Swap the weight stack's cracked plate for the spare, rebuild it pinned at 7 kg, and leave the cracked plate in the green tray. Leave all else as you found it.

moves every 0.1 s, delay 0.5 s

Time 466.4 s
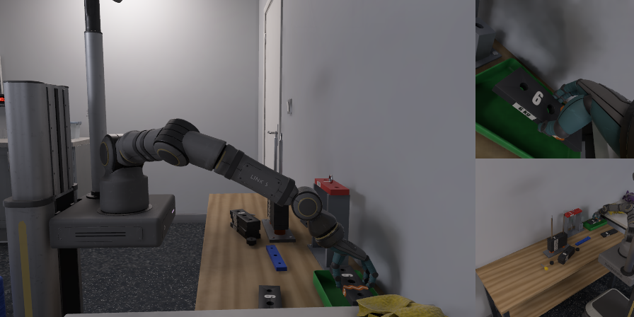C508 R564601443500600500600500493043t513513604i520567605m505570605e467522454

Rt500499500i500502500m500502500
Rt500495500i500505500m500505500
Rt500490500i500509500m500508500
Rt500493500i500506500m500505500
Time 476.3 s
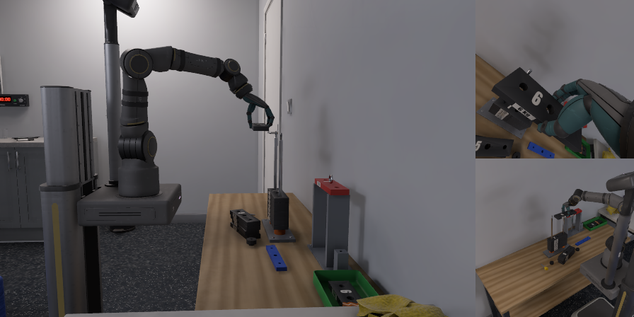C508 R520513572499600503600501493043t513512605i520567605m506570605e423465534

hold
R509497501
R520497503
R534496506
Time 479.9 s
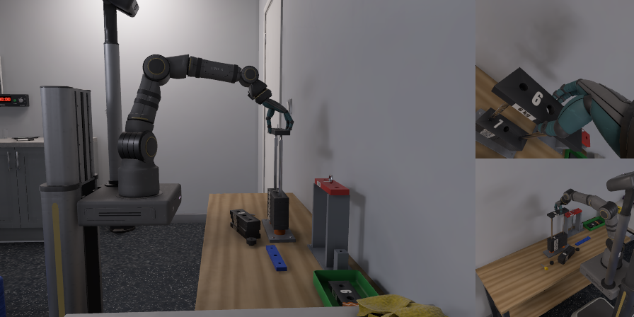C508 R537519575501600500600499495043t513512604i520567605m505570605e433467561

R500503499
R500503498
R499503498
R499503498
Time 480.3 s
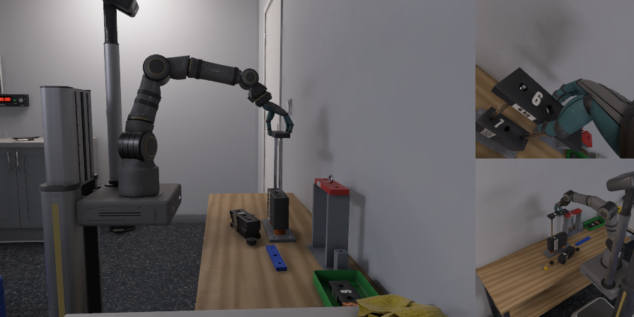C508 R537521575501600500600499495043t513512604i520567605m505570605e433467561

R499502499
hold
hold
hold
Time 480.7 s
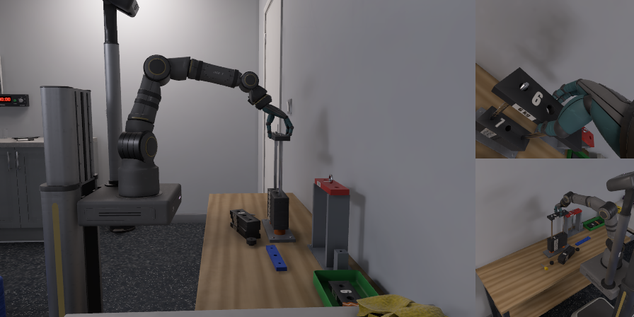C508 R537523575501600500600499495043t513512604i520567605m505570605e433468562

R500497499
hold
hold
R499502499
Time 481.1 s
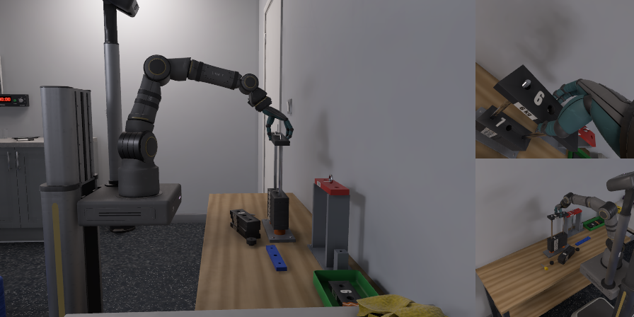C508 R537525575501600500600499495043t513512604i520567605m505570606e433468562

R499509499
R500519499
R500526499
R499531499
R499532499
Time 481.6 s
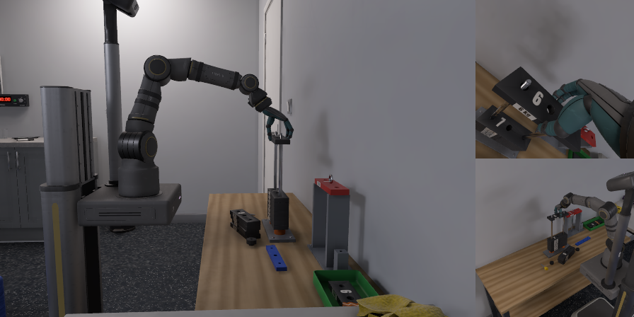C508 R537525575501600500600499495043t513512604i520567605m505570606e434468562

R499532498
R500532499
R500532499
R499532499
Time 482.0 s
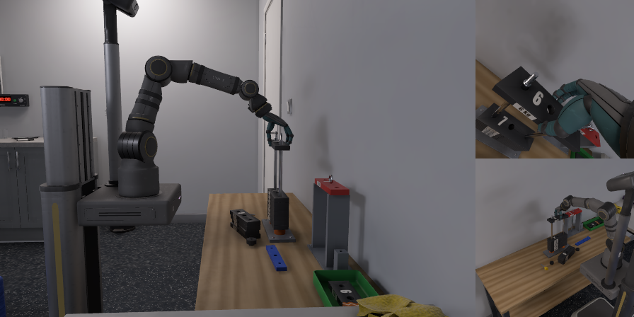C508 R537533575501600500600499495043t513512604i520567605m505570606e435469564

R499532499
R499531498
R499531498
R499531499
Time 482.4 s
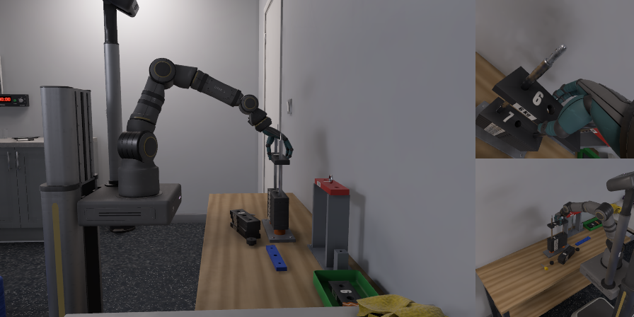C508 R537545575501600500600499495043t513512604i520567605m505570606e438471567

R499533499
R499532499t502535489i499484497m500480494
R499523499t500512498i500494499m500493499
R499515499t500499500i500501500m500501500
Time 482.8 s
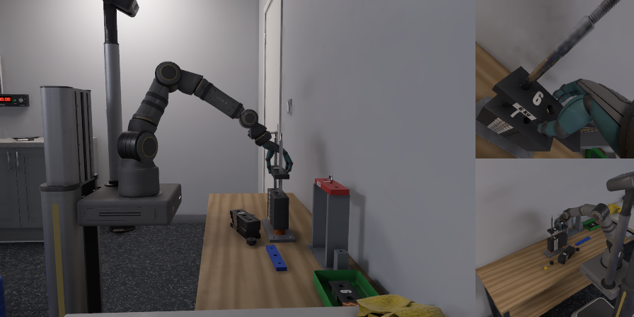C508 R537558575501600500600499495043t513512604i520567605m505570606e443473569

R500506499t500499500i500501500
Rt500499500i500501500m500502500
Rt500499500i500502500m500502500
Rt500495500i500505500m500505500
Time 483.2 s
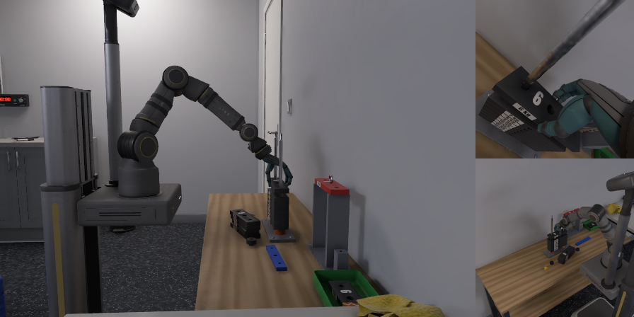C508 R537571575501600500600499495044t513512604i521567605m505570606e448476571

Rt499489500i499511500m500509500
Rt499493500i499507500m500506500
Ri500502500m500502500
Rt500501500i500499500m500498500
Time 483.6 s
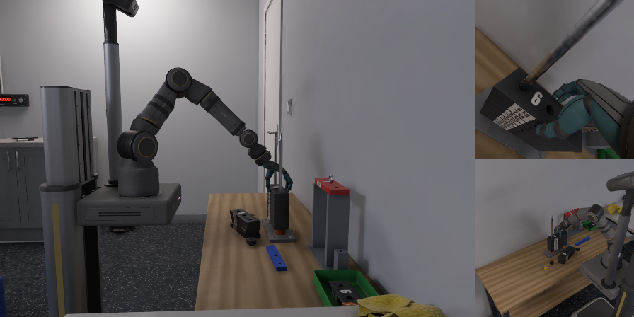C508 R537572575501600500600499495050t514508605i521569605m505573606e449477571

R501500500m500497500
hold
hold
hold
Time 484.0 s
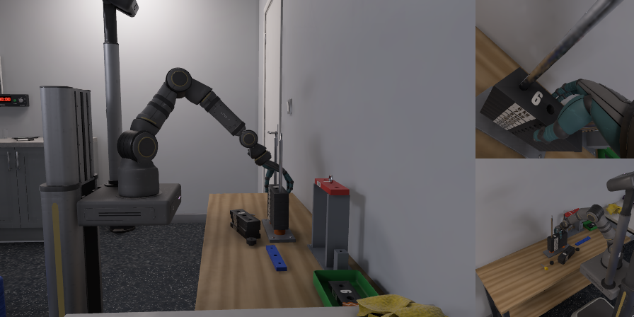C508 R537572575501600500600499495064t513501605i520577606m505578606e449477571

R499490500500499500500
R498481500500497500500
R494473501500494501500
R488472501500491501500
R475478500
R462487498500495501500
R453499497
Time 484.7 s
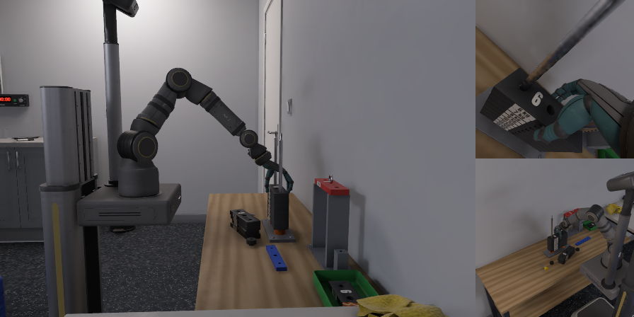C508 R537571576501600500600499496063t513501605i520577606m505577606e448476570

R451510497499498500500
R457527497499496500500
R466541497498494500500
R475549496498493500500
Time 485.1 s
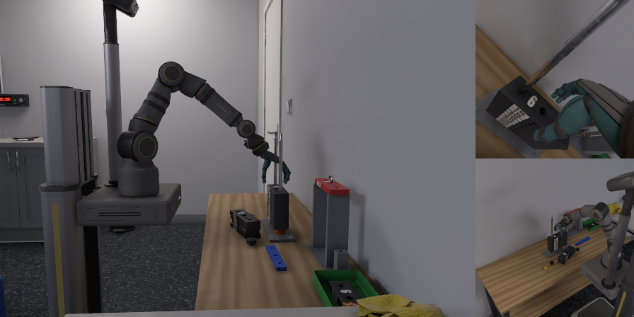C508 R530562576500600500600500505063t513501605i520577606m505577606e440470564

R480549496498493500500
R485541497499494500500
R489530498499496501500
R494517499
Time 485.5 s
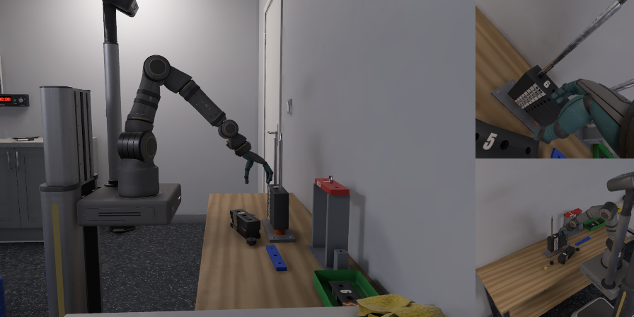C508 R515567575501600499600499508063t513501605i520577606m505577606e433468562

R497507499500499500500
R499502500
hold
hold
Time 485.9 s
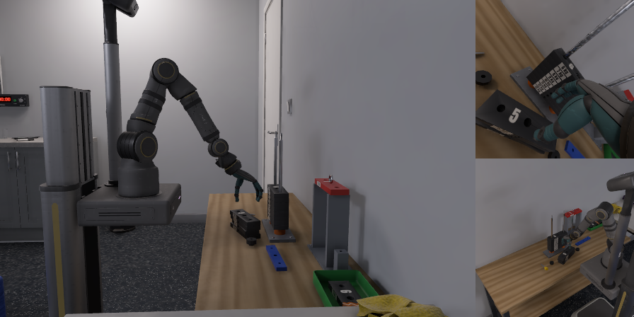C508 R508584574501600497599500516063t513501605i520577606m505577606e441471565

R500507498500497500500
R500514497500495500500e516506495
R499520497500494501500e522509498
R499522498t500502500i500498500m500498500e521512502
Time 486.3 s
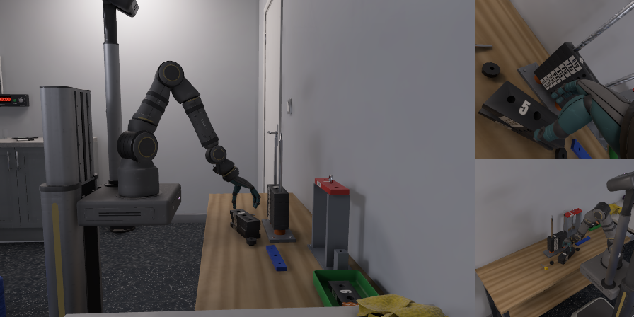C508 R507586574501600497599500517063t513501605i520577606m505577606e443472566

R499520499501497500500t500507500i500493500m500492500e518512506
R500517499t500511500i500489500m500488500e514511507
Rt500511500i500489500m500491500e508507505
R500505499t500510500i500501500m500502499
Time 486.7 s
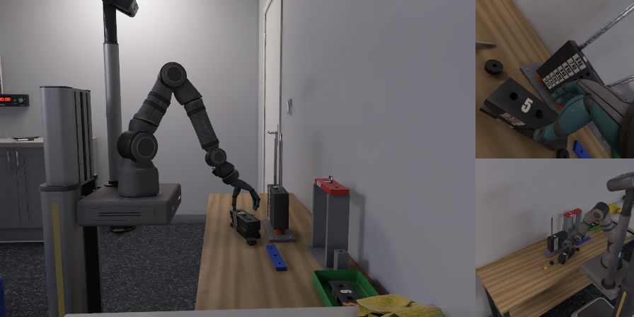C508 R507590573501600496598500522063t513501605i520577606m505577606e447473565

Rt500507499i499499499m500496498
Rt502524495i499489498m500486496
Rt504538488i498479496m499477494
Rt504541485i498478496m499476493
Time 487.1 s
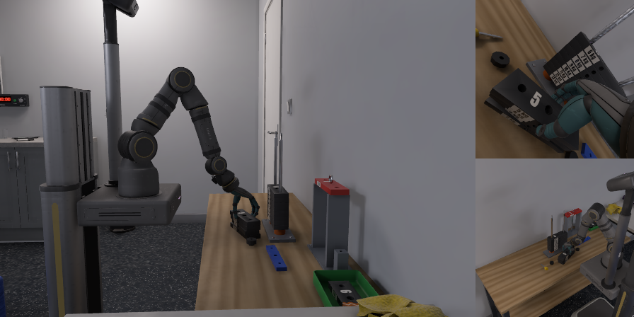C508 R507596573501600497597499524048t513509605i520568606m505571606e452477567

Rt504543483i498477495m499473492
hold
hold
Rt505543482
hold
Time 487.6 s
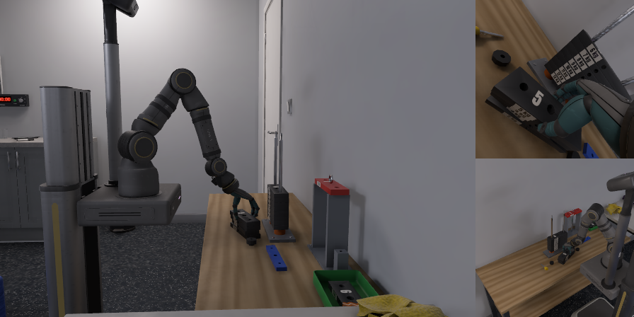C508 R507597573502600497597499524043t513512605i520566605m506570605e452478567

R500499499
R500496499503500502500
R501490498505499503500
R502473498506499503500
R503454498504500502500
R503440499502502500500
R504432500501503500500
R505437500501504500500
R506444499500504500500
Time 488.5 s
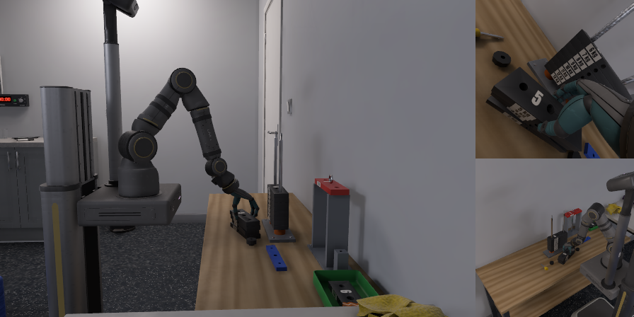C508 R507596573499600501597500525043t514512604i520566605m506570605e452475563

R505452499500503500500
R505450501500503500500
R505443503501504500500e466497499
R506436502501506500500
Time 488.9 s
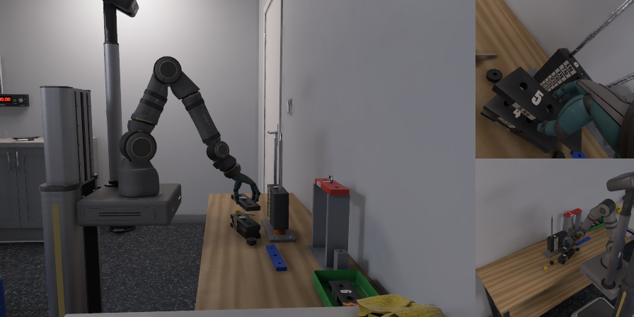C508 R508576573498600504597501523043t514512604i520566605m506570605e436466551

R506434501500508500500
R506433501500509500500t502543482i498477494
R507432500500510500500
R508432500501511500500
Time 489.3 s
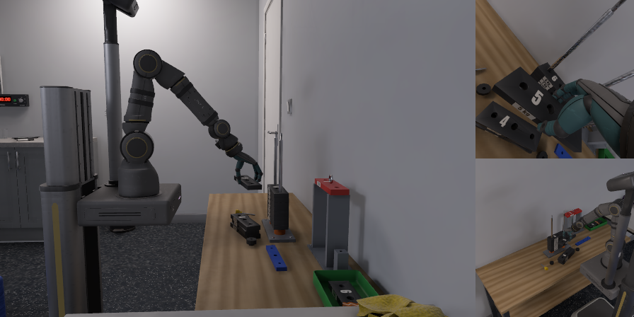C508 R510559573499600503598501518043t514512604i520566605m506570605e424464547

R510434500500511500500
R520444500500509500500
R532456501500507500500
R546474501
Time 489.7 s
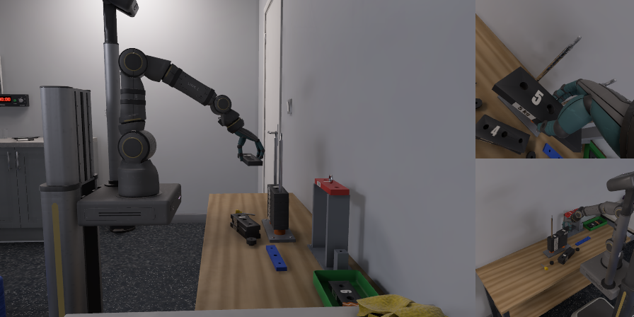C508 R512537574499600503600501509043t514512604i520566605m506570605e415464548

R553487501
R549496501501501499500
R538498501
R523498501
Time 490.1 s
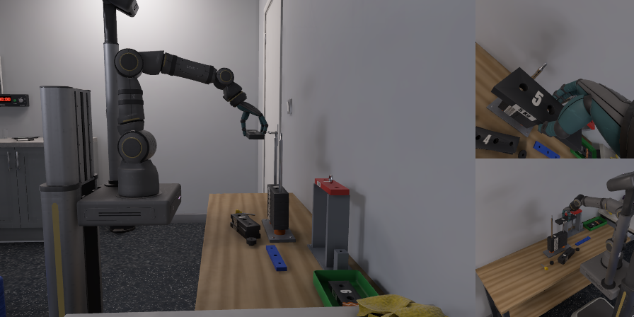C508 R517516574499600503600501497043t512512604i520566605m506570605e418464548

R510497500500500499500
hold
hold
hold
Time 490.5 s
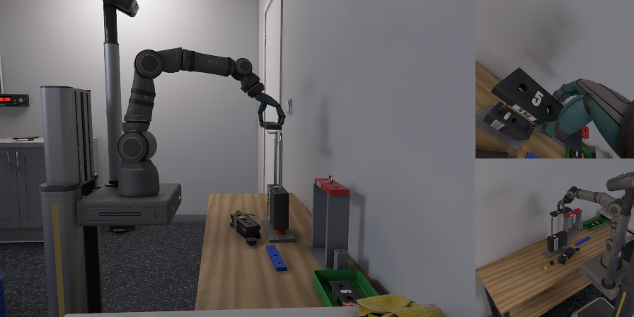C508 R535513575499600504600502494043t512512604i520566605m506570605e434466547

hold
R500497500
R499499500498501499500
R499501501497501498500
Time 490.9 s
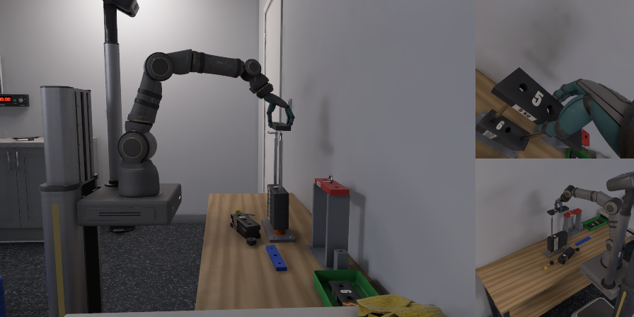C508 R538513575499600504600501494043t512512604i520566605m506570605e437466547

R498502501496501498500
R499502500
R499503500
R500503499t505543482
R499504499
R499503499
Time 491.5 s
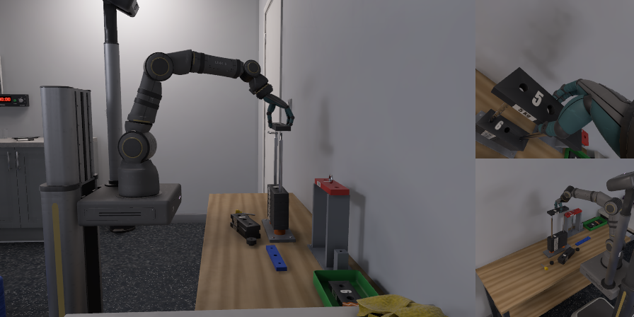C508 R538514575501600500600499493043t512512604i520566605m506570605e437466547

R499503499
R500503500
R500504499
R500504499
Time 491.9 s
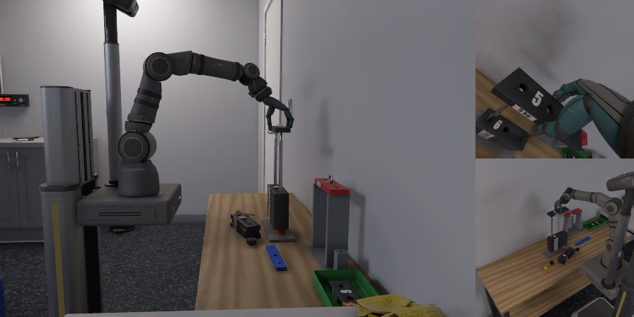C508 R538516575501600499600499493043t512512604i520566605m506570605e437466548

R499503499
R499503499
R499503499
R500503499
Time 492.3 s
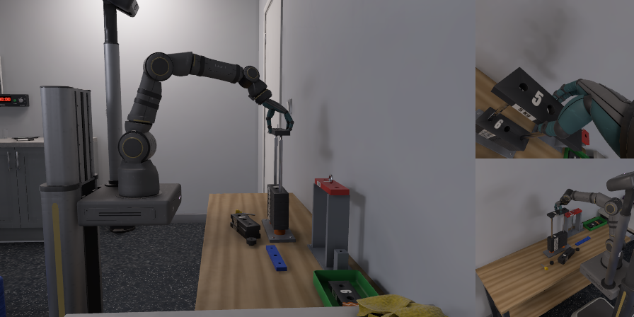C508 R538519575501600499600499493043t513512604i520566605m506570605e437466548

R500503499
R500503500
R499503499
R499502499
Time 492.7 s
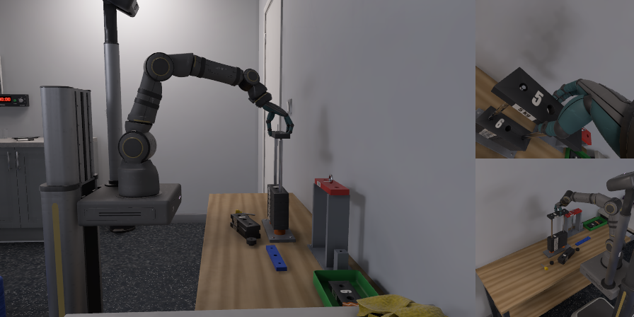C508 R538521575501600499600499493043t513512604i520566605m506570605e437466548

hold
hold
hold
hold
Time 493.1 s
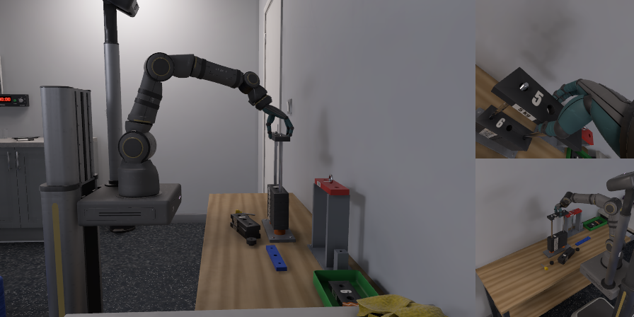C508 R538524575501600499600499493043t513512604i520566605m506570605e438466548

hold
hold
hold
hold
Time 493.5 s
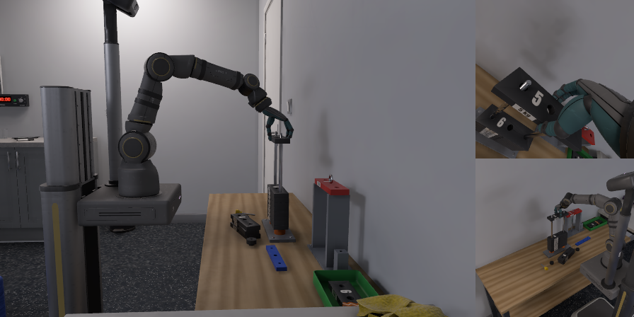C508 R537525575501600499600499493043t513512604i520566605m506570605e438466548

R499503499
R499510499
R499520499
R500527499
R500532499
R499533499
R499533500500500500500
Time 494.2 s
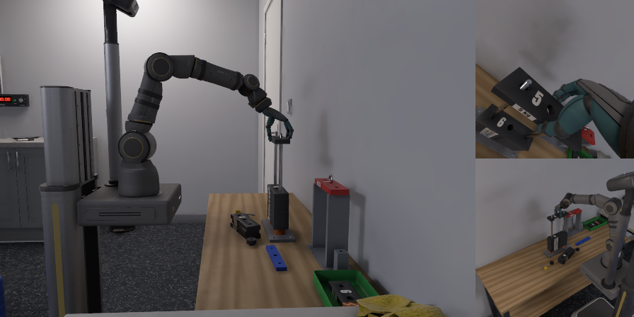C508 R537527575501600499600499493043t513512604i520566605m506570605e438467548

R499533499
R500533499
R499534500
R499533499
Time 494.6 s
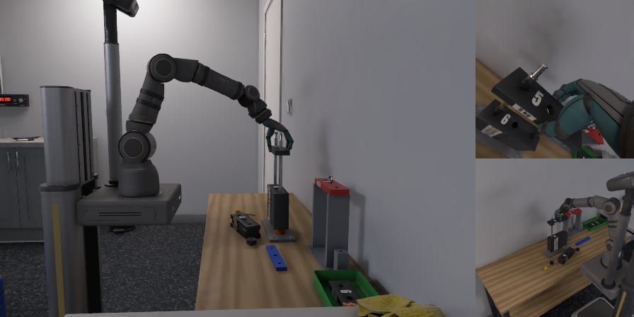C508 R538538575501600499600499493043t513512604i520566605m506570605e441467548

R499533499
R499531499
R499531500t504534490i499483497m499479495
R499525499t501512498i500494499m499493499
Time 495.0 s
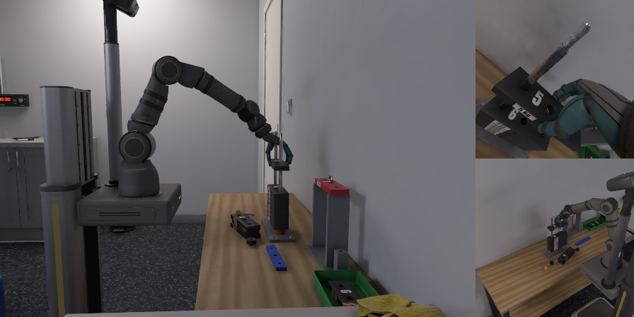C508 R537553575501600499600499493043t513512604i520566605m506570605e445469549

R499518499t500499500i500501500m500501500
R499508499m500501500
Rt500499500i499501500m500501500
Rt500499500i500502500m500502500
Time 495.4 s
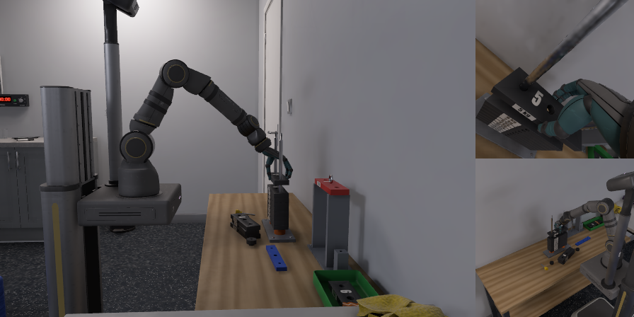C508 R537565575501600499600499493044t513512604i521566605m506570605e450472552

Rt500495500i500505500m500505500
Rt500490500i500511500m500511500
Rt500493500i500509500m500507500
Rt500497500i500503500m500502500
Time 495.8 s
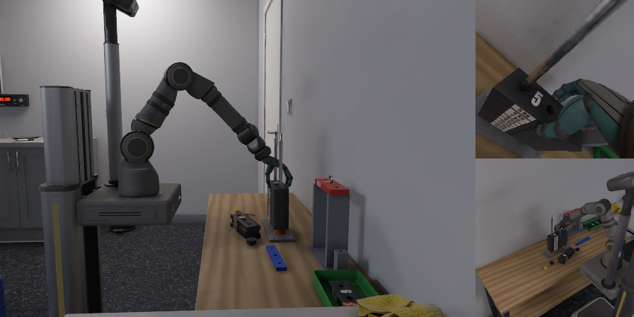C508 R537568575502600499600498493049t513509604i520569605m506572606e452473554

Ri500498500m500497500
R501500499m500496500
hold
hold
hold
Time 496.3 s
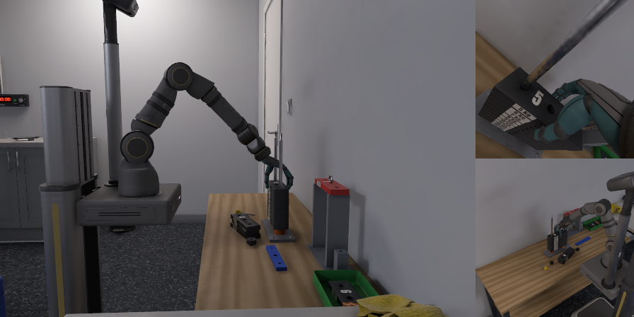C508 R537568575501600499600499492066t513501604i520579605m506581606e452473554

R500491500500499500500t500501500
R499482500500497500500
R496474501501493500500
R492473501501490501500
R481478500501491501500
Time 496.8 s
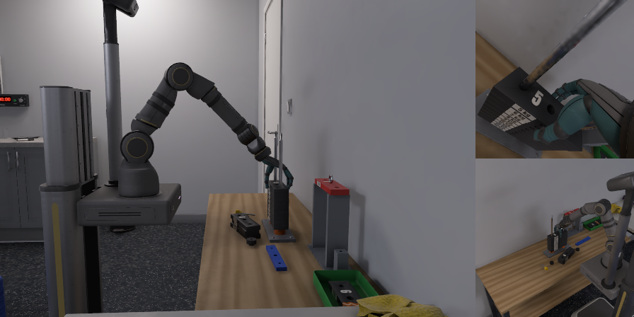C508 R537568575501600499600499492063t513501604i520576605m506577606e452473554

R469486499500494501500
R456495498500496501500
R451504497
R455519496499496500500
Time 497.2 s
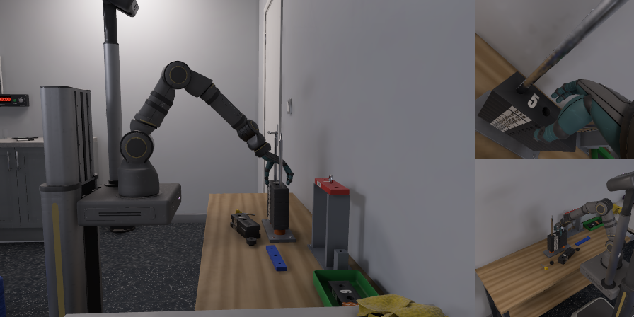C508 R537562575501600500600499497062t513502604i520576605m506577606e449471550

R465533496499495500500
R477538497499494500500
R484537498499494501500
R488534498499494501500
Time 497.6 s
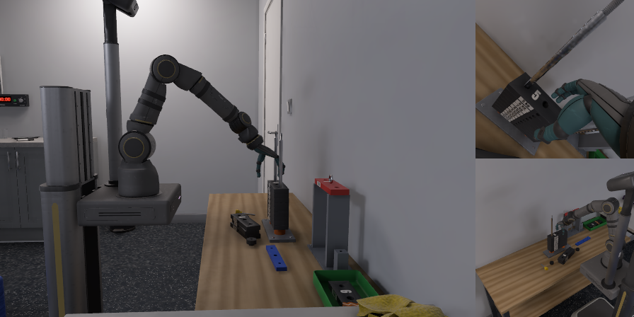C508 R525558575501600500600499505062t513502604i520576605m506577606e437466548

R490535498499494501500e526508493
R489540497499493500500
R489542498500493499500
R490536500501493499500
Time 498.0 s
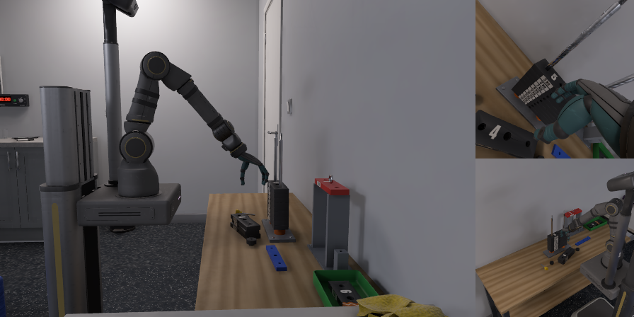C508 R514568574501600499599499511062t513502604i520576605m506577606e436466550

R493525501501495499500e527515482
R496514501
hold
hold
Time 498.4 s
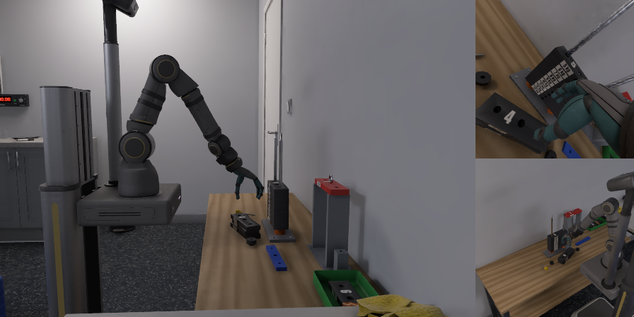C508 R509582573500600496598500518062t513502604i520576605m506577606e447470546

hold
R501507498500501500500
R502515498499502501500
R502521498
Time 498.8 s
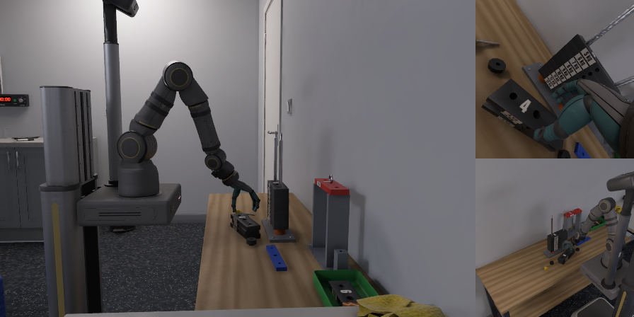C508 R507590573501600497597499524062t513502604i520576605m506577606e454474542

R501522499t500503500i500497500m500497500
R500519500t500509500i500492500m500492500
R500515500t500512500i500488500m500488500
R500509500t500512500i500488500m500495500
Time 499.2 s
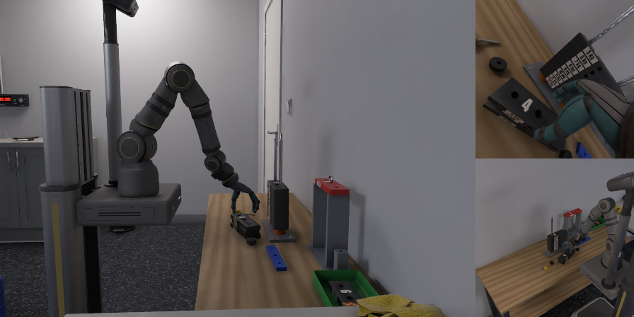C508 R507594573501600497597500522062t513502604i520576605m506577606e457476541

R500505499t499500500i499500500m500500499
Rt501517498i499495499m499492498
Rt503534491i498487498m499484496
Rt505544483i498479495m499477493
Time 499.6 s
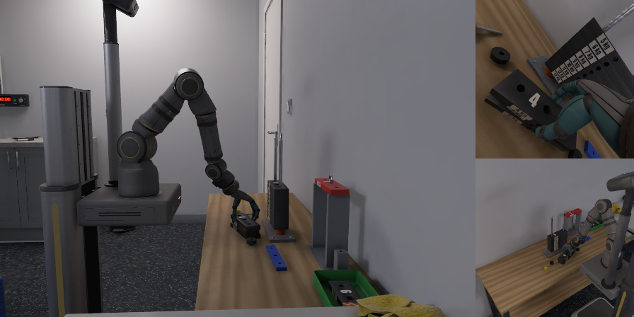C508 R507599573501600496598500522049t513509605i520570605m506572606e463481540

Rt504542484
Rt504543482i498476494m499474492
hold
hold
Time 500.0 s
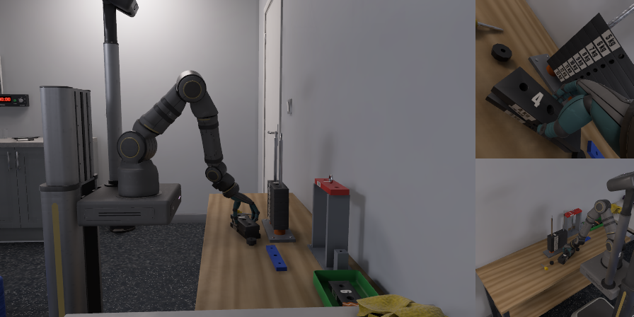C508 R507601573501600496598500522044t513512604i520568605m505571605e464482540

hold
Re501501495
Re503505485
Re505510474
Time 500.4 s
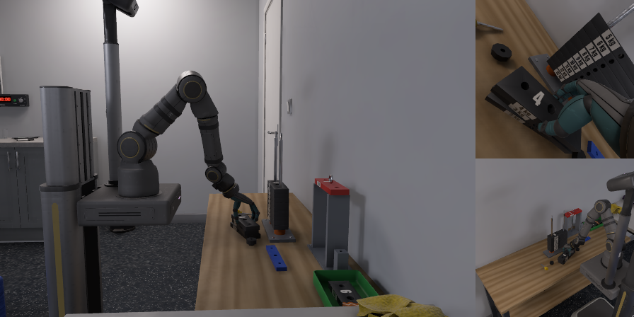C508 R507601573501600496598500522043t513513604i519567605m505571605e464482540

Re505515466
Re505519461
Re504523459
Re503527457
